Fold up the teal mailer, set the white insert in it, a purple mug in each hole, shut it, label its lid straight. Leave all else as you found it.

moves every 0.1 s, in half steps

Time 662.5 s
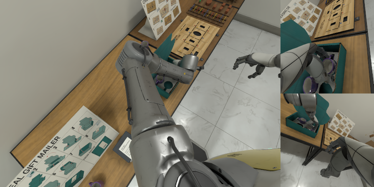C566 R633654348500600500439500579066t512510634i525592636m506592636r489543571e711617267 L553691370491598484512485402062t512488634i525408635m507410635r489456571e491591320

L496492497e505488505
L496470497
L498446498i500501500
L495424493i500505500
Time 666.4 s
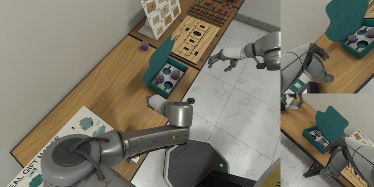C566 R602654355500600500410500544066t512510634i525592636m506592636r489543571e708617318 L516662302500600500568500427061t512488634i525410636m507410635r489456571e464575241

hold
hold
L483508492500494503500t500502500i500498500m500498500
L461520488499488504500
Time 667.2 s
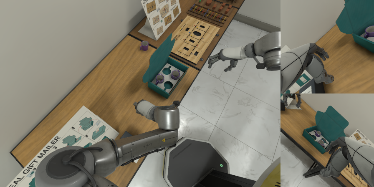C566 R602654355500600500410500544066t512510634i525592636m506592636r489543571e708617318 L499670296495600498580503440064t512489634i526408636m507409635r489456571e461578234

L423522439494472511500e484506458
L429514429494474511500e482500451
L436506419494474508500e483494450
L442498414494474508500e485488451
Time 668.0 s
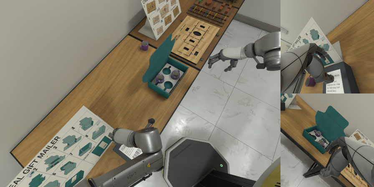C566 R602654355500600500410500544066t512510634i525592636m506592636r489543571e708617318 L471672261485598485596511474064t512489634i525408636m507409635r489456571e454576210

L448494413494474508500e493482447
L448494413494476508500e493480442
L449494411491476508500e495480446
L447494410491476508500e498482446
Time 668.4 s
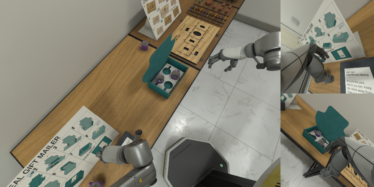C566 R602654355500600500410500544066t512510634i525592636m506592636r489543571e708617318 L460671242483596477599515492064t512489634i525408636m507408635r489456571e453571197

L448494413493474510500e499482444
L448494413494474508500e503484450
L449494411492476507500e504480455
L448500413491476508500
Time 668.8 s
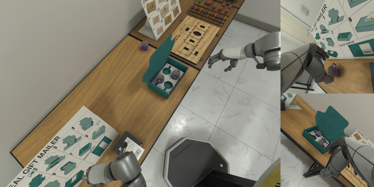C566 R602654355500600500410500544066t512510634i525592636m506592636r489543571e708617318 L448670222483594469597521510064t512489634i525408636m507408635r489456571e453567185

L455520423494478508500
L464540438495482506500
L477548460496490505500
L492544484499496502500
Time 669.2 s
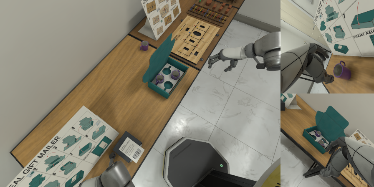C566 R602654355500600500410500544066t512510634i525592636m506592636r489543571e708617318 L440678208484591463594525522064t512489634i525408636m507408635r489456571e454570181

L500526497
L501506498
hold
hold
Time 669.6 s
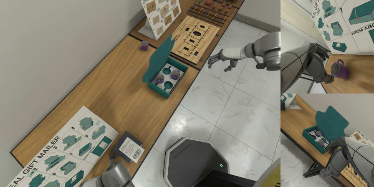C566 R602654355500600500410500544066t512510634i525592636m506592636r489543571e708617318 L440681208484591463594526522064t512489634i525408636m507408635r489456571e454572181

hold
hold
L502498501
L503498502
hold
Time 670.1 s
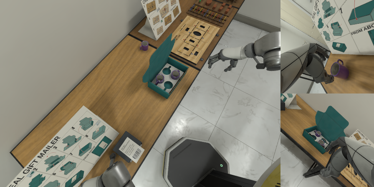C566 R602654355500600500410500544066t512510634i525592636m506592636r489543571e708617318 L440681208484591463594526522064t512489634i525408636m507408635r489456571e454572182

hold
hold
L501512498
L502526497
L502532497500502500500
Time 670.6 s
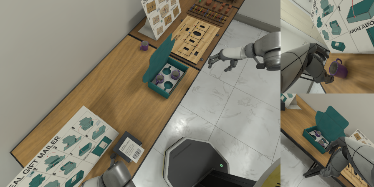C566 R602654355500600500410500544066t512510634i525592636m506592636r489543571e708617318 L440684208484591463594525522064t512489634i525408636m507408635r489456571e454575183

L501532498
L501530498e504532505
L501524498e505532496
R501498498 L501514498e505522494
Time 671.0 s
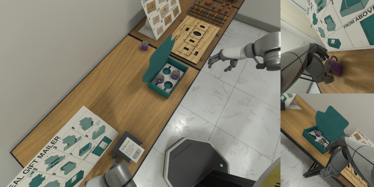C566 R602654355500600500410500544066t512510634i525592636m506592636r489543571e708617318 L440691208484591463594526522064t512489634i525408636m507408635r489456571e455581183

hold
hold
hold
Lt500498500m500502500
Lt501495500i500503500m500505500
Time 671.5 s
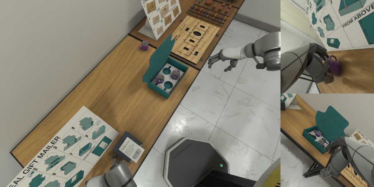C566 R602654355500600500410500544066t512510634i525592636m506592636r489543571e708617318 L440692208484591463594526522064t512489634i525408636m507409635r489456571e455582183

Lt501492500i500507499m500508500
Lt502490500i500510499m500510500
Lt502490500i500510500m500499500
Lt500497499i500501500m500503499
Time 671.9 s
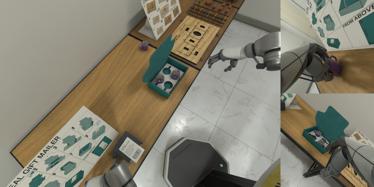C566 R602654355500600500410500544066t512510634i525592636m506592636r489543571e708617318 L440692208484591463594526522052t513483634i526416635m507414636r489456571e455582183

Lt501486498i499505500m499509498r500500498
Lt502476495i499511498m499515496r500500497
Lt502472494i499513498m500515496r500500497
Lt502470493i499514497m500516496r500500497
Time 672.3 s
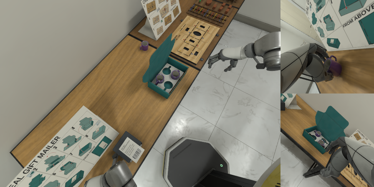C566 R602654355500600500410500544066t512510634i525592636m506592636r489543571e708617318 L440692208484591463594525522049t513482634i526417635m507415635r489456568e455582183

Lt502470493m500516496r500500497
Lt502470493r500500497
Lt502470493i498513498r500499497
Lt502470493r500499497
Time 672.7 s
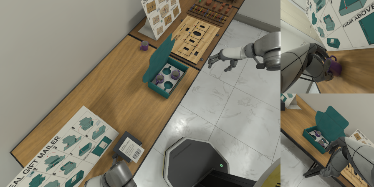C566 R602654355500600500410500544066t512510634i525592636m506592636r489543571e708617318 L440692208484591463594525522049t513482634i526418635m507416635r489456564e455582183

Lt502470493r500499497
Lt502470493
L501496498t502470493r500499498
L501476498t502470493
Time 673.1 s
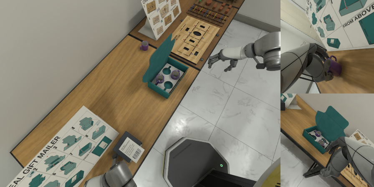C566 R602654355500600500410500544066t512510634i525592636m506592636r489543571e708617318 L440691208484591463594525522049t513482634i526418635m507416635r489454561e455582182

L501452498t502470493r500499499
L504428501t502470493
L508410509500502500500t502470493
L520410530500510500500t502470493e498448493
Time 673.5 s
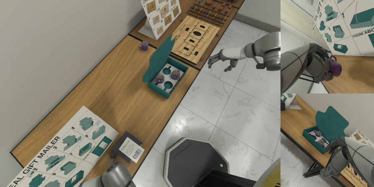C566 R602654355500600500410500544066t512510634i525592636m506592636r489543571e708617318 L441675210483592464595525520049t513482634i526418635m507416635r489453560e455572177

L534422551499516502500t502470493
L547448570499522502500t502470493
L555474584498526499500t502470493
L560488590498528499500t502470493e493528570
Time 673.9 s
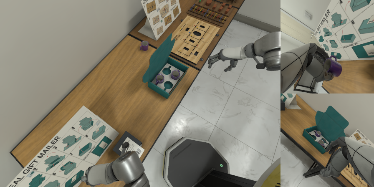C566 R602654355500600500410500544066t512510634i525592636m506592636r489543571e708617318 L451665226477591467597525503049t513482634i526418635m507416635r489453560e454570183

L560490590500528500500t502470493e495526579
L561490589500528500500t502470493e498526576
L561492589500528500500t502470493e501526576
L558492589502528501500t502470493e505526576
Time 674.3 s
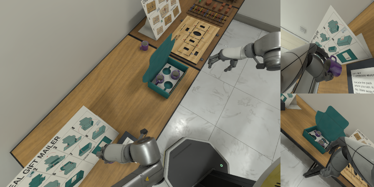C566 R602654355500600500410500544066t512510634i525592636m506592636r489543571e708617318 L463664246470591472595526482049t513482634i526418635m507416635r489453560e453576199

L559492587500528500500t502470493e510522580
L559492587501528498500t502470493e514518581
L558490586501528498500t502470493e517512578
L558490586500528500500t502470493e521510581
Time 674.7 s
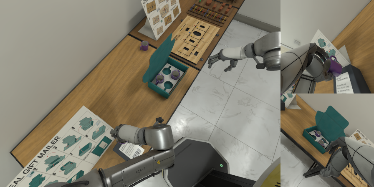C566 R602654355500600500410500544066t512510634i525592636m506592636r489543571e708617318 L476662267465591479589526462049t513482634i526418635m507416635r489453560e456580217

L558490586500528500500t502470493e524508578
L559492587501528498500t502470493e526506575
L558492586503528500500t502470493e529504572
L558492586503528500500t502470493e530498570
